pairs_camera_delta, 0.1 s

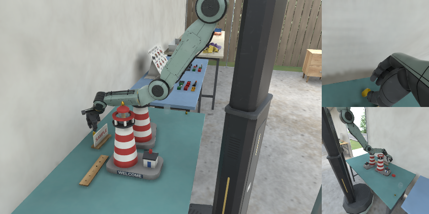R -400 119 1493, -5 89 46, -53 -41 74, 26, tips 20 34 148, 30 79 150, 8 79 150, -13 48 80. Base. Camera 810, 1 -91 -42

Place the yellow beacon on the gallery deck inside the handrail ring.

position x=+0 y=+8 z=+4 rotation rx=+0.2 ry=+0.1 rz=+0.4 grip=+1 thumb thumb_x=+0 thumb_y=-1 thumb_z=+0 middle middle_x=+0 middle_y=-1 middle_z=+0 ring ring_x=+0 ring_y=+0 ring_z=+0
